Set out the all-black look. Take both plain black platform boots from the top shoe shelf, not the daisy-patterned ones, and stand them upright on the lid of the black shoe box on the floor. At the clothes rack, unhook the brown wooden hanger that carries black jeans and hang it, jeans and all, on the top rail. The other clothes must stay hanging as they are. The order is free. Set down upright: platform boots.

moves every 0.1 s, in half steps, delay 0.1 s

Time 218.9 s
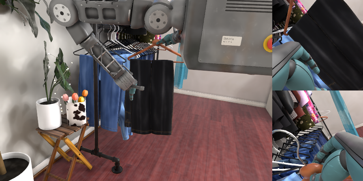C518 R535515558420542543545495589013t514531624i523559626m506558625r490543556e640528477 L499586497503589545483545412022t515479624i515428626m507456574r490460566e438484433

R459496517502500501500e476456520 L495558436498498499500
R462496516e472456518 L494558437498496496500
R462496516e470458514 L495558436
R462496516e465456514 L495560436498498499500
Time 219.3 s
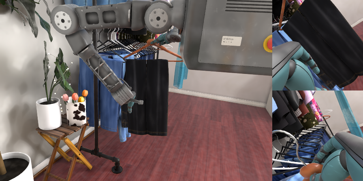C518 R526515561420542543545495589013t514531624i523559626m506558625r490543556e634518481 L498599483504590544485544411022t515479624i515428626m507456574r490460566e438493434

R462496516e465456511 L495560436497498498500
R460496515e462456507 L494558437
R459496517e457458504 L494558437497498498500
R462494516e460460501 L494556437
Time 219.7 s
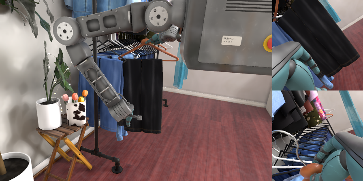C518 R517516564420542543545495589013t514531624i523559626m506558625r490543556e627509483 L497611469505590543487543411022t515479624i515428626m507456574r490460566e440503434

R470494514e465466499 L496546450498498499500
R479494511e473478497 L496532465498498499500
R490498505e487490499 L498516485
R496496502502502501500
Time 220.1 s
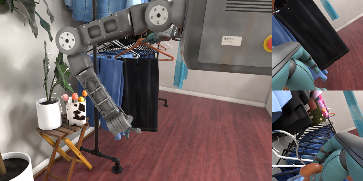C518 R511516566420542543545495589013t514531624i523559626m506558625r490543556e619503483 L496620459505591542489542410022t515479624i515428626m507456574r490460566e442512432

L499500502
hold
hold
hold
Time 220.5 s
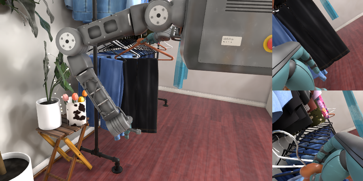C518 R511515567420542543546495589013t514531624i523559626m506558625r490543556e618502482 L496621459505591542489542410022t515479624i515428626m507456574r490460566e442513432

R502496501
L498500503
hold
hold
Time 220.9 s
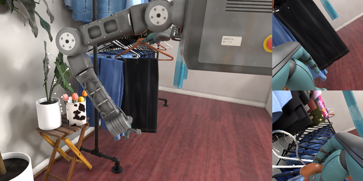C518 R511516567420542543546495589013t514531624i523559626m506558625r490543556e618502483 L496621459505591542489542410022t515479624i515428626m507456574r490460566e442513432

hold
hold
hold
hold
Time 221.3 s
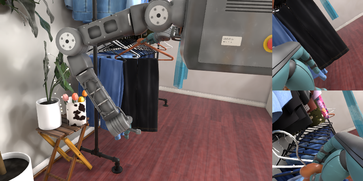C518 R511516567420542543546495589013t514531624i523559626m506558625r490543556e618502483 L496621459505591542489542410022t515479624i515428626m507456574r490460566e442513432

hold
hold
hold
R502496501
